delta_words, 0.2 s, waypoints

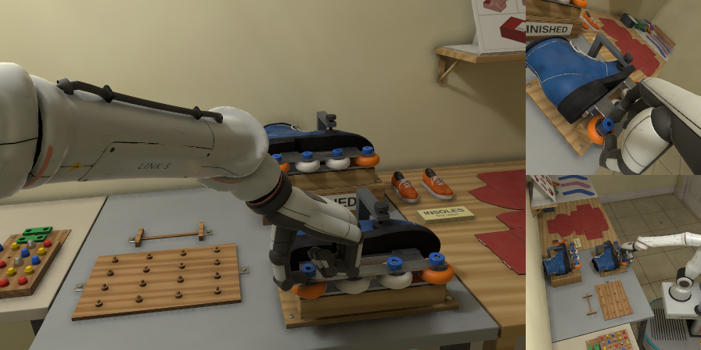R 61 426 581, 0 100 1, 91 0 41, 13, tips 25 43 154, 25 92 157, 8 62 106, -14 57 94, -30 56 85. Base. Camera 516, -2 38 93, 100 5 0

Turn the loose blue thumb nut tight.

R right 2 away 22 tipaway 0 open 1t500500500i500498500m500500500l500500500 B500500500
